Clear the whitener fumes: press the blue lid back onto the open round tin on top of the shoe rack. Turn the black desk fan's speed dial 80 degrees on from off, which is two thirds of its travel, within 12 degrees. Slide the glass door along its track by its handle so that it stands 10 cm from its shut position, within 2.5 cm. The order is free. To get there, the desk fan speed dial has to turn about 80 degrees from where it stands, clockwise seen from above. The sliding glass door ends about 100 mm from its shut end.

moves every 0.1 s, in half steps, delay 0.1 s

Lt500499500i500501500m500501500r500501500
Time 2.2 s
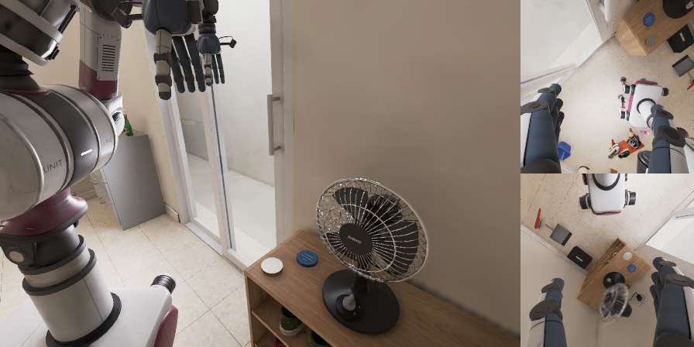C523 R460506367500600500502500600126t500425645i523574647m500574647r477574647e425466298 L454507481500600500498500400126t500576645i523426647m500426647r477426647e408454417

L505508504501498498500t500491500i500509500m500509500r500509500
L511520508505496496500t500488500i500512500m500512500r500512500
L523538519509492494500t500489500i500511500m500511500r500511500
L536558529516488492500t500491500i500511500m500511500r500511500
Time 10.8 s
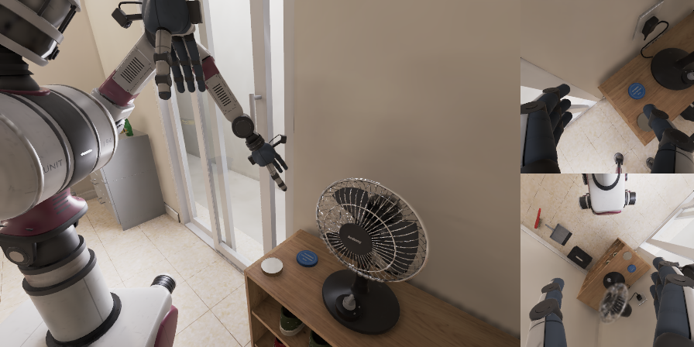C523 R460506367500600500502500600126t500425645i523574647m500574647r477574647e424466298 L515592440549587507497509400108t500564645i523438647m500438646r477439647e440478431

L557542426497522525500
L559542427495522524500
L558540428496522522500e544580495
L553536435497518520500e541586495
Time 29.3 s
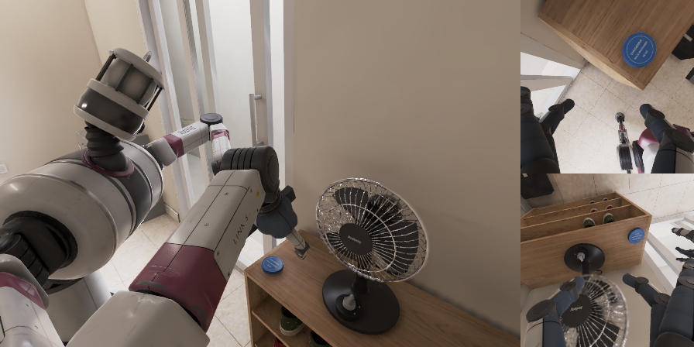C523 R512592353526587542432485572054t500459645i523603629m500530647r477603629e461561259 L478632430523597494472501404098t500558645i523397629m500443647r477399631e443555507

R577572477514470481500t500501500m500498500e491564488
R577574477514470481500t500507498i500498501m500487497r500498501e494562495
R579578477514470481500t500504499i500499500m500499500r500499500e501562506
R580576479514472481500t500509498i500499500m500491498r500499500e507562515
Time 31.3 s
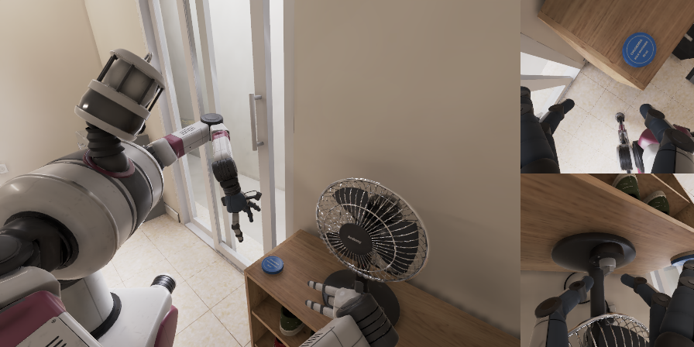C523 R548639355521568570405498531040t500470645i523603629m500528646r477603629e467593274 L478632430523597494472501404098t500558645i523397629m500443647r477399631e443555507

R504520518
R504518518
R505518516e504514518
R505516514e503514517
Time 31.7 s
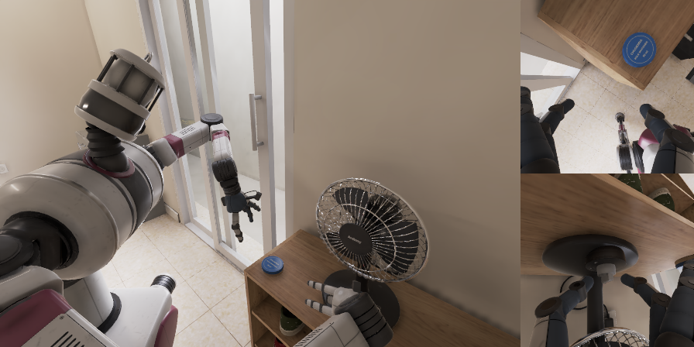C523 R549643358521568570405498531040t500470645i523603629m500528646r477603629e468595278 L478632430523597494472501404098t500558645i523397629m500443647r477399631e443554507

R504514511
R502506507
hold
hold
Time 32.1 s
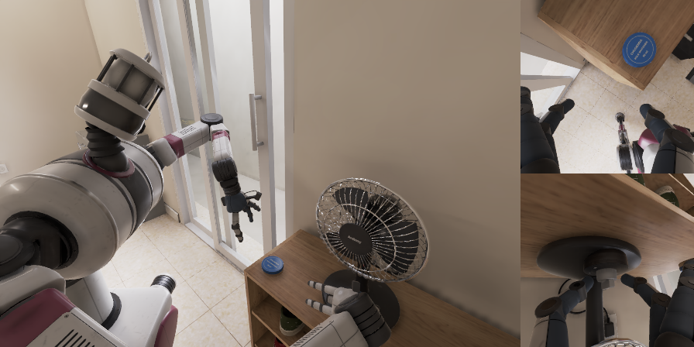C523 R550645360521568570405498531040t500470645i523603629m500528646r477603629e469596280 L478632430523597494472501404098t500558645i523397629m500443647r477399631e443554507

R500500500
hold
Rt500504500m500496500
Rt500512500m500489500
R502500501t500512500m500489500
Rt500506500m500495500
Rt500507497i500499501m500489496r500499501
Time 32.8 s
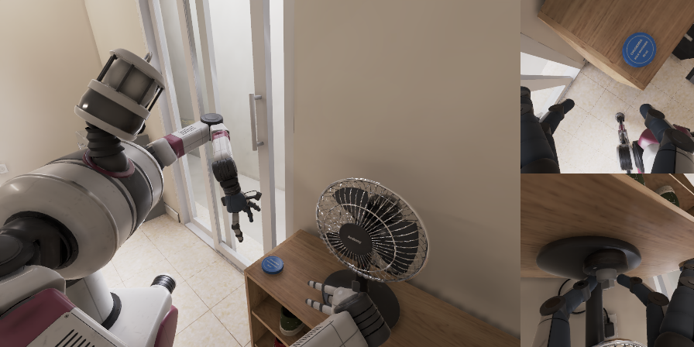C523 R550645360522568570405498531026t500478646i523603629m500521647r477603629e469596280 L478632430523597494472501404098t500558645i523397629m500443647r477399631e443554507

R500502500t500517492i500496503m500473487r500496503
Rt500527486i500494505m500460476r500494505
R500500500i500494505m500461478r500494505
Rt500528487i500494505m500460477r500494505
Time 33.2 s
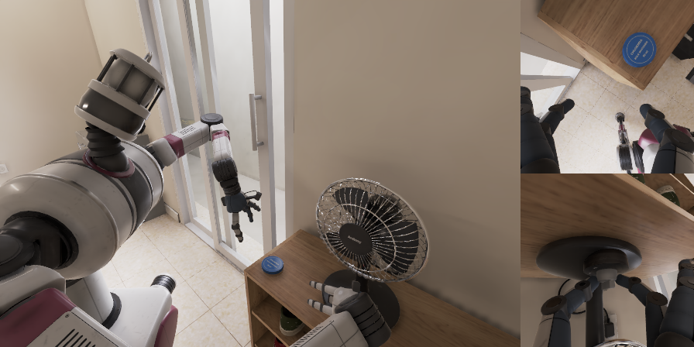C523 R550645360521568570405498531023t500479644i523597634m500519646r477597634e469596281 L478632430523597494472501404098t500558645i523397629m500443647r477399631e443554507

Ri500494505r500494505
Ri500493505r500493505
R501500498
hold
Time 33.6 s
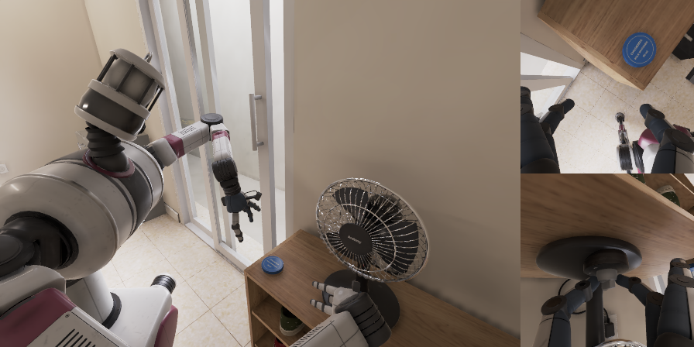C523 R550645360521568570405498531023t500479644i523589640m500520646r477589640e469596281 L478632430523597494472501404098t500558645i523397629m500443647r477399631e443554507

Rt500527487i500497502r500497502
Ri500496502r500496502
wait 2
R500500500500506500500i500496502r500496502
R498502499500512500500
R498502499498522499500
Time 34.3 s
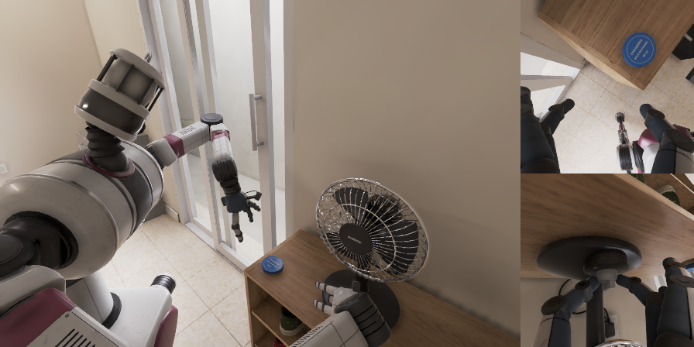C523 R550645360524568569406498535023t500479644i523583643m500520646r477583643e468596279 L478632430523597494472501404098t500558645i523397629m500443647r477399631e443554507

R498502499497530500500i500497501r500497501
R496502499499534502500
R496502499500536500500i500497501r500497501e492486477
R497502500500536500500
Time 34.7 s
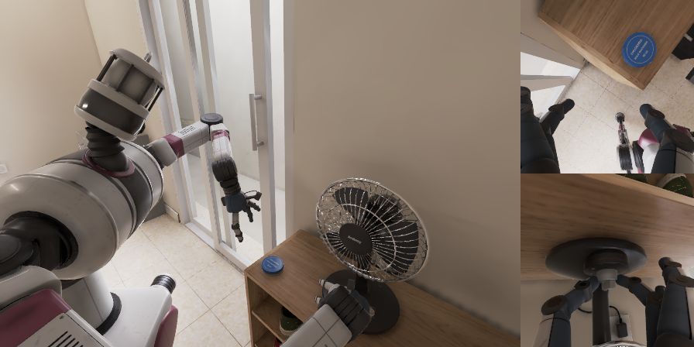C523 R550645360540569561417498556023t500479644i523579644m500520646r477579644e467592274 L478632430523597494472501404098t500558645i523397629m500443647r477399631e443554507

R497502500500536500500
R497502500500536500500
R497502500500536500500
R497502500500536500500
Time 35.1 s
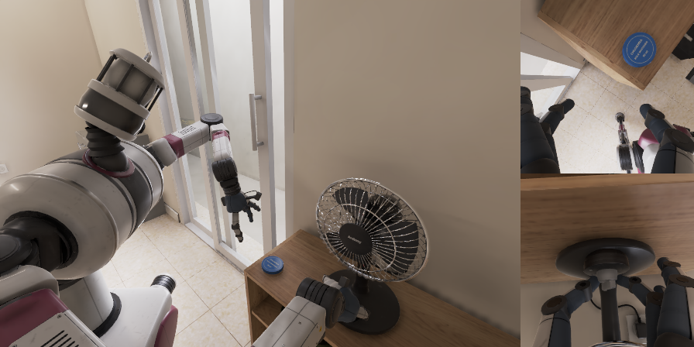C523 R550645361554568548435498576023t500480644i523579645m500520646r477579645e467591273 L478632430523597494472501404098t500558645i523397629m500443647r477399631e443554507

R497502500500536500500e498528513
R499502502500538500500
R499502502500538500500
R499502502500536500500
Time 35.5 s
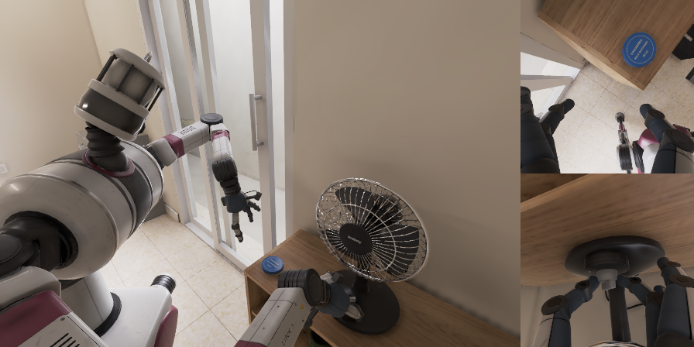C523 R549645361564568534455498589023t500480644i523579645m500520646r477579645e467597277 L478632430523597494472501404098t500558645i523397629m500443647r477399631e443554507

R499502502500536500500
R499502502499538502500e508522536
R499500502499538502500
R499500502500536500500
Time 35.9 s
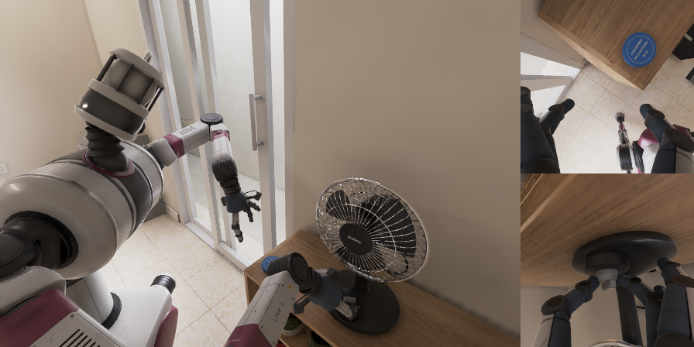C523 R549645361571569516480498598023t500480644i523579645m500520646r477578645e469601284 L478632430523597494472501404098t500558645i523397629m500443647r477399631e443555507

R499500502500536500500
R500500503500536500500e518490543
R500500503500532500500e522476541
R500500500498524499500 L500500500
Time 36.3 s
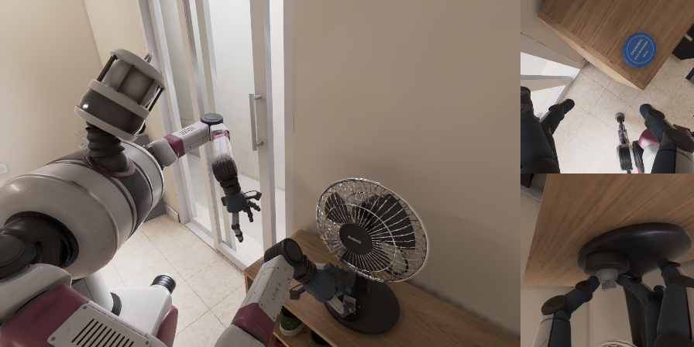C523 R549645361573568497506497600022t500480644i523579645m500520646r477579645e472599293 L478632430523597494472501404098t500558645i523397629m500443647r477399631e443554507

R500500500499516502500e512486521
R500500500499508502500
hold
hold
